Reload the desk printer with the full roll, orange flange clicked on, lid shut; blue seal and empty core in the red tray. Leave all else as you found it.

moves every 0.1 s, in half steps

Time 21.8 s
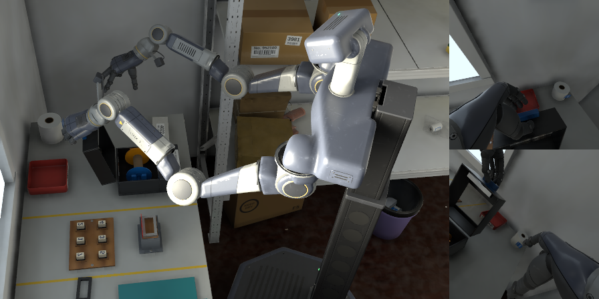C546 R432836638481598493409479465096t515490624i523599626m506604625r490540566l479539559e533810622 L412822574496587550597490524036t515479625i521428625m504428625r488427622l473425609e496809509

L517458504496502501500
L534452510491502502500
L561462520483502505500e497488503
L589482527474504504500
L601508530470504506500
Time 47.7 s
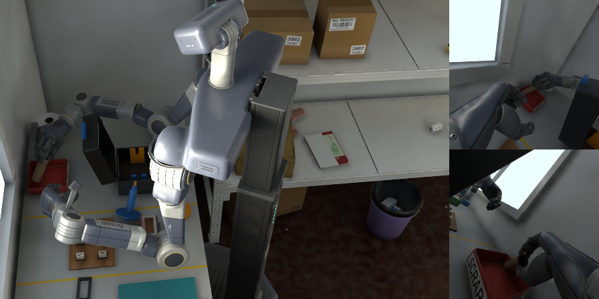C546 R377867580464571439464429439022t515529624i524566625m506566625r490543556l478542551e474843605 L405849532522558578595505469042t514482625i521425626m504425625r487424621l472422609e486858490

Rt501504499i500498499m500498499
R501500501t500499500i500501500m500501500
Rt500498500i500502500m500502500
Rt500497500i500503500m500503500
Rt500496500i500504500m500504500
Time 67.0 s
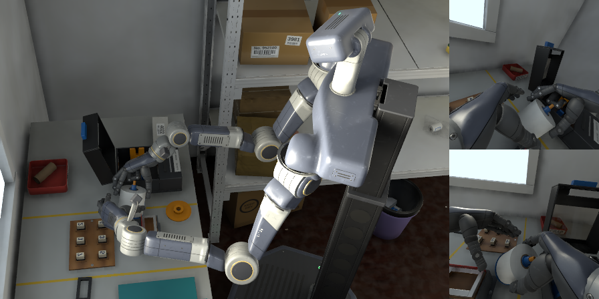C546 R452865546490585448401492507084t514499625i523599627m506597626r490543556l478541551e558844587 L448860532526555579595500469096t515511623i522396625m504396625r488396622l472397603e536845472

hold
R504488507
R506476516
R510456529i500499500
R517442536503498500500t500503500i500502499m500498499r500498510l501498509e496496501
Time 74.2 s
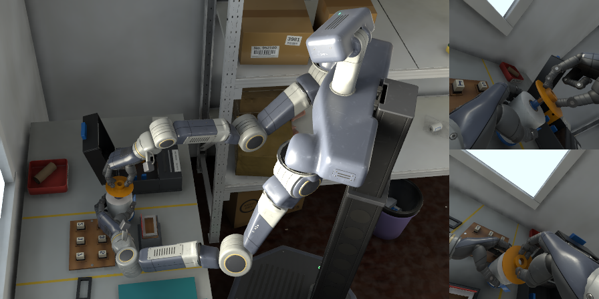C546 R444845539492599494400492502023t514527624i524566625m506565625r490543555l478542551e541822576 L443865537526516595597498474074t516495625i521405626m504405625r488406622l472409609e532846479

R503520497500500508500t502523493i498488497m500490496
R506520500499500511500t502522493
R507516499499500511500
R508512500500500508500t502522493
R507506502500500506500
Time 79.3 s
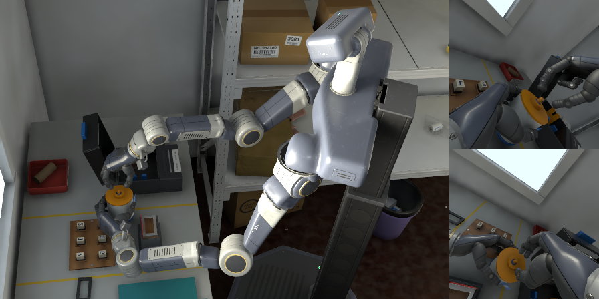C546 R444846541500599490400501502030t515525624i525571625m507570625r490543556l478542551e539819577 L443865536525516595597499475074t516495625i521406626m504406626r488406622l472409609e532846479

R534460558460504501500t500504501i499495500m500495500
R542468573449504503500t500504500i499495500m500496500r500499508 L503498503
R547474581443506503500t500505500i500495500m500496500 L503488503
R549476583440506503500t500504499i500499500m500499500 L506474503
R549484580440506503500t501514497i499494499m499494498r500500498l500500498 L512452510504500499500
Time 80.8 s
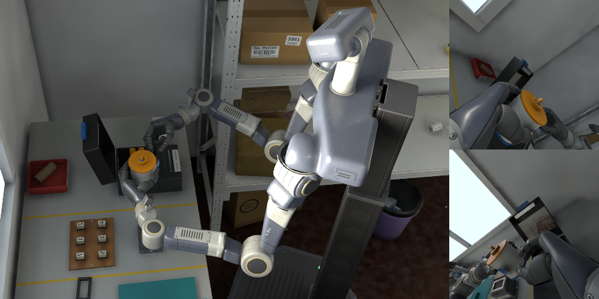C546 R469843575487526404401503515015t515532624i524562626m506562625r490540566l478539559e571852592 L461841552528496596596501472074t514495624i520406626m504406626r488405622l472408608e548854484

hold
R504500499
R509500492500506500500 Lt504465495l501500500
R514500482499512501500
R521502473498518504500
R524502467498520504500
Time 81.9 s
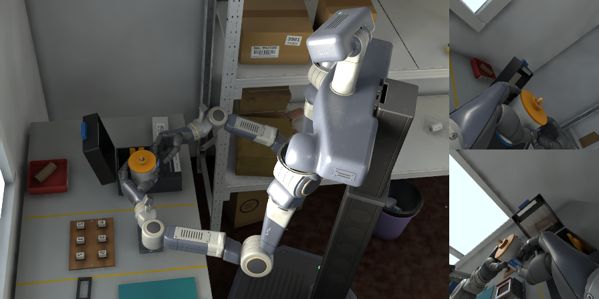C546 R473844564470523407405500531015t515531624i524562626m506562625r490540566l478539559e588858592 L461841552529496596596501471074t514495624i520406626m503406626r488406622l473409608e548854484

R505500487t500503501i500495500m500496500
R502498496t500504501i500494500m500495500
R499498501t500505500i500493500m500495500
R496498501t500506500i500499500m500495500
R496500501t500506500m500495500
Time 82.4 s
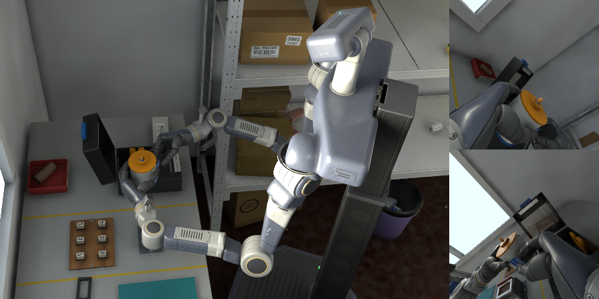C546 R473844562470523407405500531005t515536625i524556626m506557625r490540566l478539559e587857592 L461841552529496596596501471074t515495624i520406626m503406626r488406622l473409608e548854484

Rm500495500
Rt500504500i500499500m500497500
R503498503t500504498i499497499m500498498r500500499
Rt500508496i499495498m500497497r500500497l501500498
R508498503t501510495i499494498m500496497
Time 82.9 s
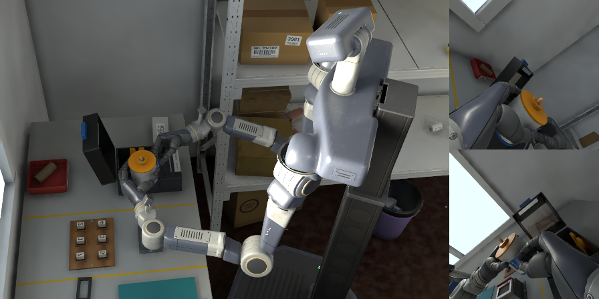C546 R472844562470523407405500531000t515541624i523554625m506553625r490540565l479539559e587857592 L461841552529496596596501471074t515495624i520406626m503406626r488406622l473409608e548854484

R517496506r500500497l501501497
R524496511t501509497r500500497
R528496513l501500498
R529496511r500500497l500500498
R529496511l500500498
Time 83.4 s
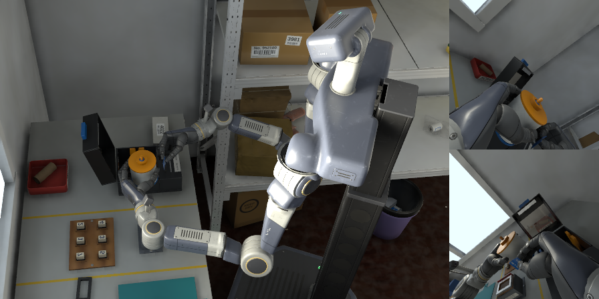C546 R478843565470523407405500531000t515542624i524553625m507553624r490540561l479540555e592858595 L461841552529496596596501471074t515495624i520406626m503406626r488406622l473409608e548854484

R525496510
R518496508r500501497l500501498
R511498503
hold
Rr500501499l500501498
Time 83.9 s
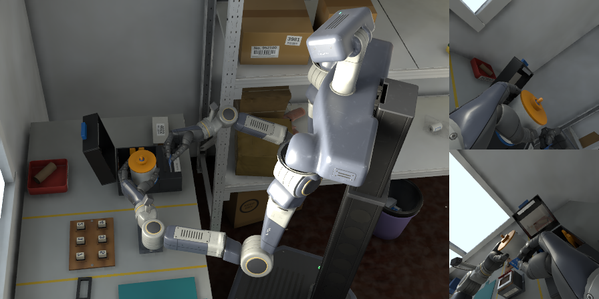C546 R482843566470523407405500531000t515542624i524553625m507553624r490541557l478541552e595859597 L461841552529496596596501471074t515495624i520406626m503406626r488406622l473409608e548854484

hold
R501498504
R499498517510498502500r500501499 Lt504465495i501516500m500511499r499506500
R496496531520494504500
R486492553535488506500e438488473
R477490570549484509500 L503496503
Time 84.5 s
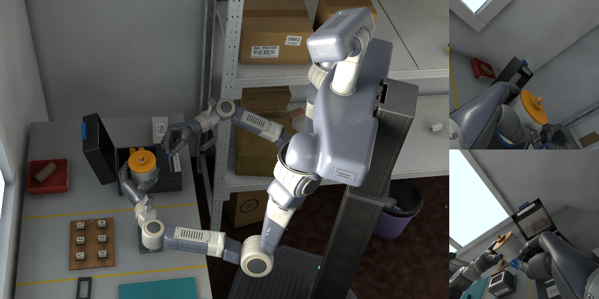C546 R481843571473532409404496527000t515542624i524553625m507553624r490542556l478542551e588858594 L461841552529496596596501471074t516495625i520406625m503406625r487406622l473409608e548854484

R461486573555482510500 L501496507493498501500
R449484571558482510500 L501494516483496502500
R440480568560480510500 L497492527466492504500
R438478565560480510500 L498490537453488505500
R439478564559482511500 L497488541449486506500
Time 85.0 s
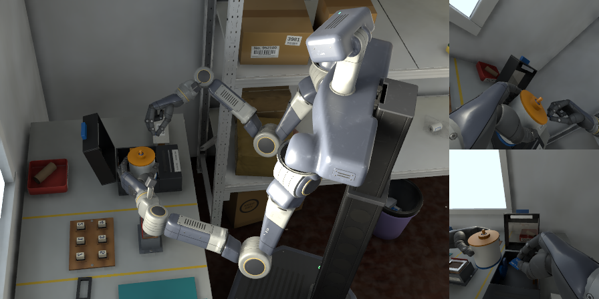C546 R466840593483576438402478500000t515542624i524553625m507553624r490542556l478542551e559846596 L459841558523520595597497477074t516495625i520406625m503406625r487406622l473409608e546853482

R440482568557482513500 L495488545446484506500t501465495i500517501r501506500
R440484577556482511500 L495490548444484507500
R441486587552484509500 L495492548444484507500
R440488595546486509500 L495496548444484507500e414452503
R439490599541488509500 L494500546443484506500e406446518
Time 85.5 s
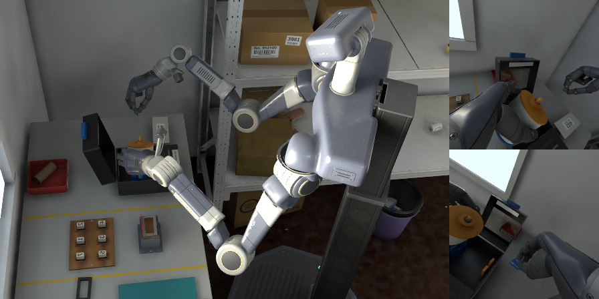C546 R450838614483596476406477474000t515542624i524553625m507553624r490542556l478542551e542831609 L457842568509562578600496492074t515495625i520406625m503406625r487406621l473409609e529844479

R435490598528492507500 L491504546443484506500e405440541
R434490588515496505500 L491508546444482507500e408436560
R446492566 L492508548444482507500e416432577
R464494541 L492508548443484506500e428430593
R485494516 L494512544446486506500e445434599
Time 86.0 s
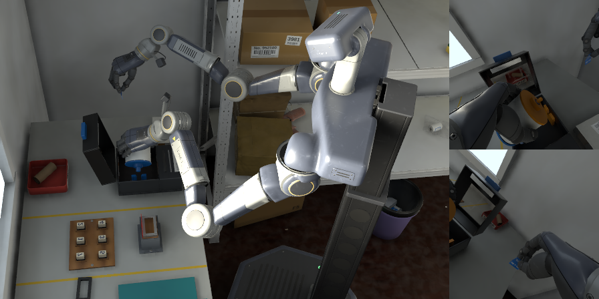C546 R434836637481598493409480464000t515542624i524553625m507553624r490542556l478542551e533811622 L454846580495593536600502508074t515495625i520406625m503406625r487406621l473409608e507827497

R499496501 L498518537452486506500e465446595
L499518523464490505500t500466495i501517501e483464573
L501514510476494503500
L501508501
Ri499495498m499497499r499501499 L501500499496500501500
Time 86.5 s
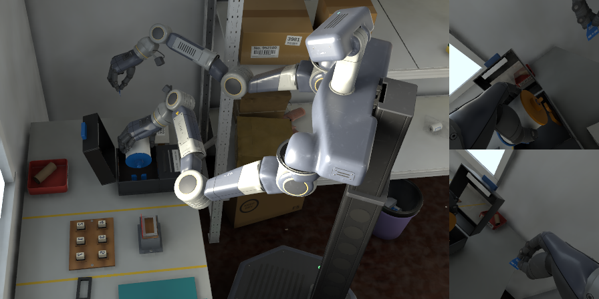C546 R432836639480598492409479465000t515542624i524553625m507553624r490542556l478542551e533811623 L453851586489599502598510516074t516495625i521406625m503406625r487406621l473409609e502818513

hold
hold
Lt499465495m501511499r501506501
hold
R504498496 L503498497
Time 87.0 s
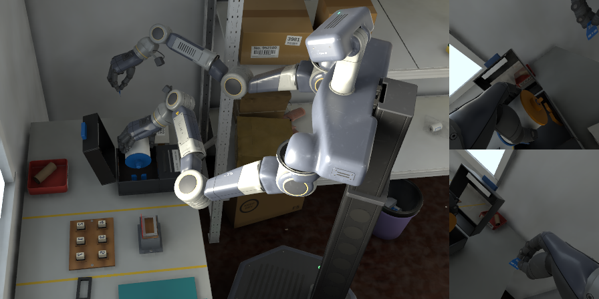C546 R432836639480598492409479465000t515542624i524553625m506553625r490543556l478542551e533811623 L453851586489599501598511515074t516495625i521406625m504406625r488406622l473409609e502818513

R506496495
Lr500505500
L503496497
hold
hold
L501504499
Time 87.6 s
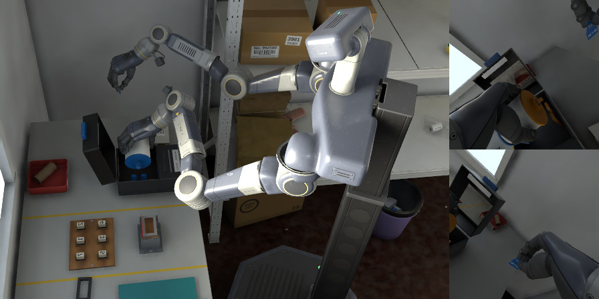C546 R433836638480598492409479465000t515542624i524553625m506553625r490543556l478542551e533811622 L453852585489599501598511515074t515495625i521406626m504406625r488406622l473409609e502819513

L501512499499500499500
L501518499496500498500
L503520500
L503520497497498500500
L503518497497498500500
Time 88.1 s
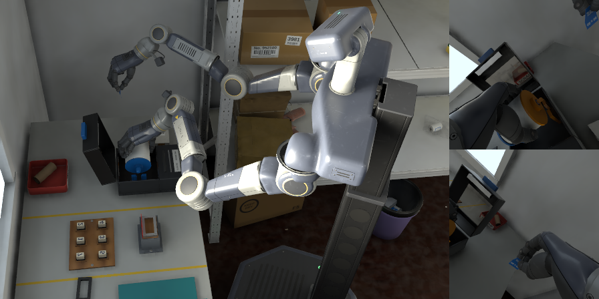C546 R433836638480598492409479465000t515542624i524553625m506553625r490543556l478542551e533811622 L453857585490599499598510516074t515495625i521406626m504406625r488406622l473409609e503820514

L501520499
L501520499
L503514494497500500500
L505508493494500500500
L503508494487500498500
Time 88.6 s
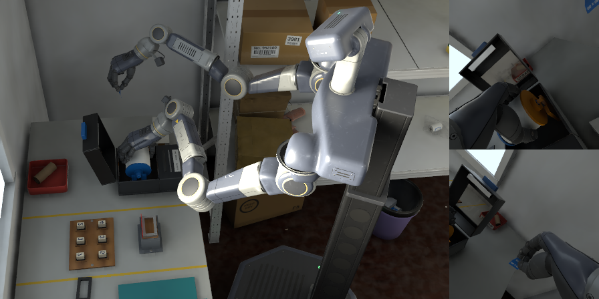C546 R433836638480598492409479465000t515542624i524553625m506553625r490543556l478542551e533811622 L453862585490599497598510516074t515495625i521406626m504406625r488406622l473409609e504822514

L503512500482500498500
L501518501485500498500
L501522501490500498500e502494517
L503522500e501498510
L503520500e503502506
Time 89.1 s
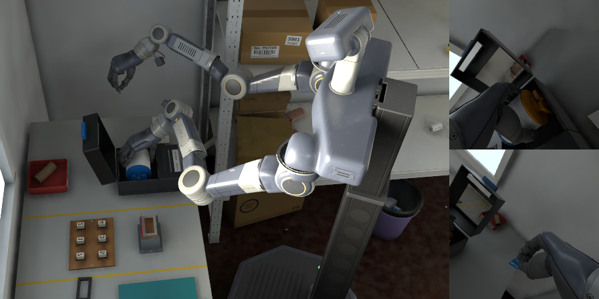C546 R433836638480598492409479465000t515542624i524553625m506553625r490543556l478542551e533811622 L453868585492599485598510514074t515495625i521406626m504406625r488406622l473409609e505821519

L503512500
hold
hold
hold
L501498499t500482499i499508501m500506500r500503500
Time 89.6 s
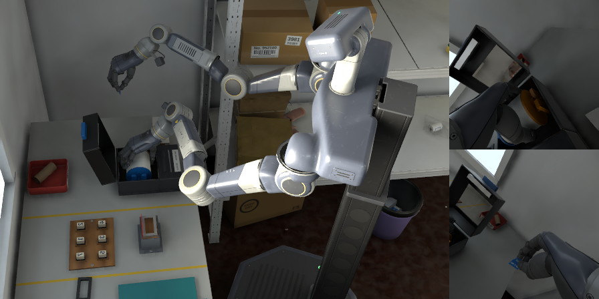C546 R433836638480598492409479465000t515542624i524553625m506553625r490543556l478542551e533811622 L453870585492599485598510514074t515495625i521406626m504406625r488406622l473409609e505822520

Rt502508497i498495498m500496498 Lt499500500i500501500m500501500r500500501
Lt500502500i500499500m500498500r500498500l500499499
Lt500502500i500497500m500497500r500497500l500497499
Lt500502500i500496500m500496500r500496500l500496498
Lt500509500i500494500m500494500r500494500l499492497
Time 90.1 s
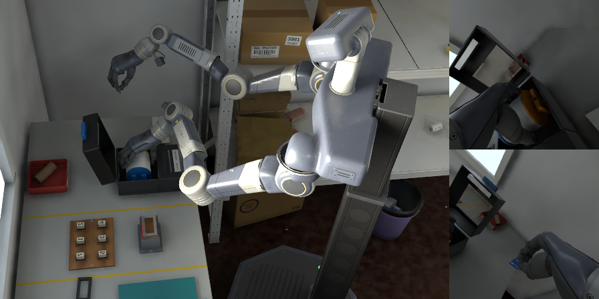C546 R433836638480598492409479465000t516542624i523553625m506553625r490543556l478542551e533811622 L453870585492599485598510514082t515499624i521402625m504402625r488402622l473407608e505821520

Lt500508500i500497500m500497500r500497500l499493497
Lt500505500i500501500m500501500r500501499
L503492497
L503478497t500499500m500502500r500501500
L501454499
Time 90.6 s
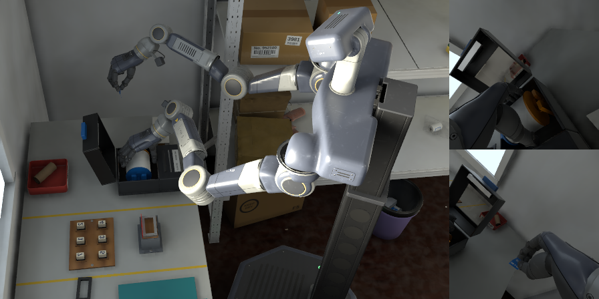C546 R433836638480598492409479465000t516542624i523553625m506553625r490543556l478542551e533811622 L453867585492599485598510514089t515505624i521402626m504402625r488401622l472401605e505821519

L500428497503500500500
L497410494507500499500t500492500i500508500m500508500r500509500l500507503
L495400488511498498500t500488500i500512500m500512500r500511500l500510504e480464483
L491396484518496499500i500511500m500512500r500511500l500510504e478462476
Rt501508498 L485394481526496498500t500490500i500511500m500512500r500511500l500510502
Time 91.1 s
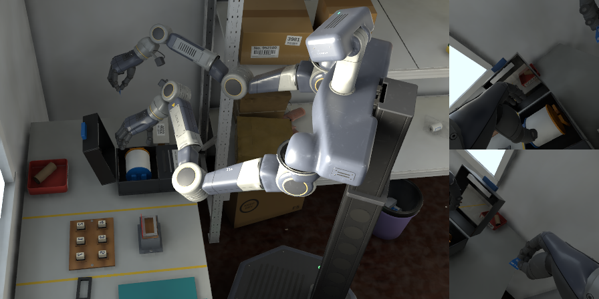C546 R433836638480598492409479465000t516542624i523553625m506553625r490543556l478542551e533811622 L451842583493600497598508517066t515494625i521413626m504414625r488412622l472411609e500813516

L476400476529496496500t500489500i500511500m500512500r500511500l500513500
L464406476529496496500t500490500i500511500m500512500r500512500
L452414477530496497500t500490500i500511500m500511500r500511500l500509499
L440422479530496497500t500491500i500506500m500505500r500505500e488468481
L430436477530496497500t500501500i500502500m500501500r500504500l500504500e489470485
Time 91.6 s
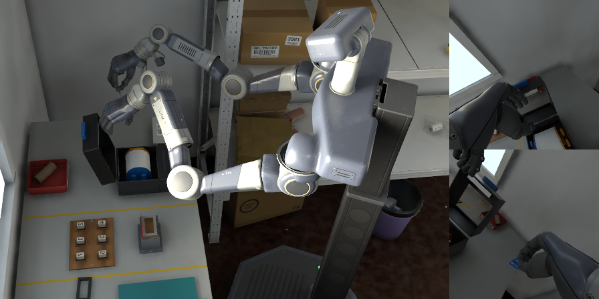C546 R433836638480598492409479465000t515542624i523553625m506553625r490543556l478542551e533811622 L438818578496597524598498522036t515480625i521428626m504429626r488427622l473426609e496806509

L422456477530496497500t501492498i500506499m500504499e493478490
L415476478528496498500t500497500i500502500m500501500e496484496
L410494479528494498500t501489498i500506499m500503499e496486501
L420504481524494500500t500500501i500498500m500499500
L444504486517496501500
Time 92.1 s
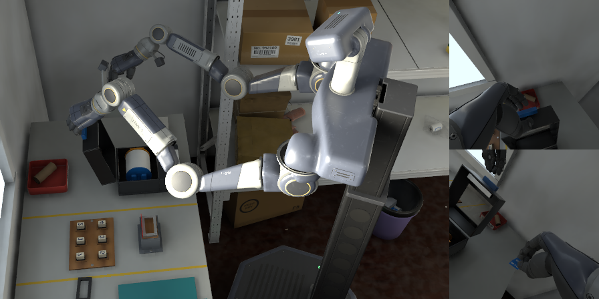C546 R433836638480598492409479465000t515542624i523553625m506553625r490543556l478542551e533811622 L417814574498589545597490524026t516473624i521433625m504431625r488429622l473427609e495801507

L469502493510498502500
L490500498
hold
L504500502500500500500
L503500500
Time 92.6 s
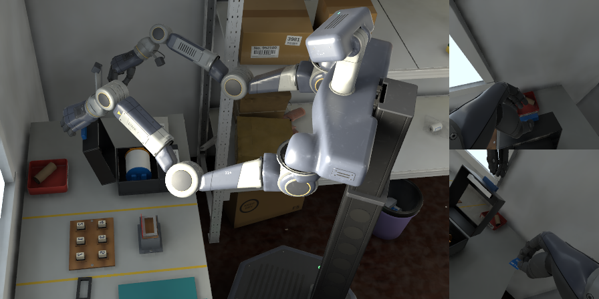C546 R433836638480598492409479465000t515542624i523553625m506553625r490543556l478542551e533811622 L412815574497587549596489524032t515477625i521429625m504430625r488429622l473427609e495801508

hold
L504504499
Rt500509497i500495498m500496499 L504514499
L503526500
L501538501
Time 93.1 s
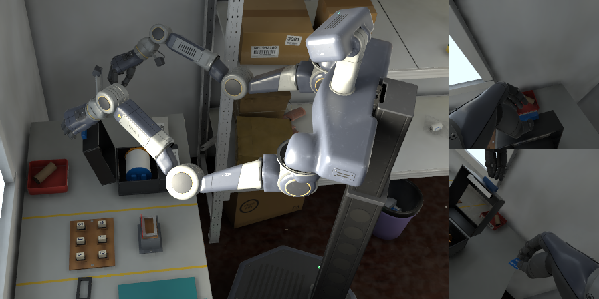C546 R433836638480598492409479465000t515542624i524553625m507553625r490543556l478542551e533811622 L412819574497587549596489524032t515477625i521429625m504430625r488429622l473427609e495803508

L507538502
L513522502500502506500
L528504504497504511500
L551490508495506518500
L569482513495508524500
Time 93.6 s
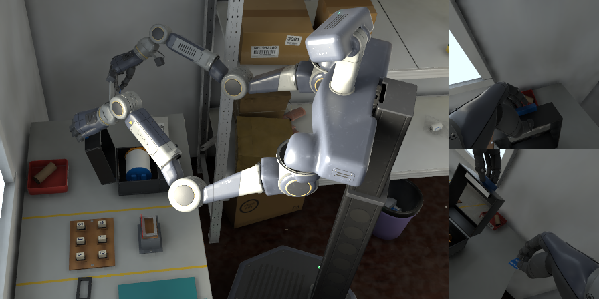C546 R433836638480598492409479465000t515542624i524553625m507553625r490543556l478542551e533811622 L420822575490587547598500521032t515477625i521429625m504429625r488429622l473427609e498811504

L581482515490510528500e518540467
L590490518487510531500m500501500e520538471
L591498520487510531500i500501500e522540477
L591506520487510531500e525540483
L588514520487508531500e526540487
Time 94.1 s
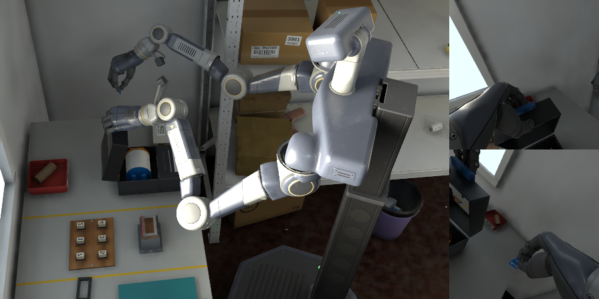C546 R433836638480598492409479465000t515542624i524553625m507553625r490543556l478542551e533811622 L442821580468586540595531511032t515477625i521429625m504430625r488429622l473427609e504822496

L587522518486508529500e527540491
L583530516486506529500e527540494
L579540515484504530500e530540497
Rt501509497i499496499m499495498 L577550516483504532500e533540497
L573556515483502532500e534536499
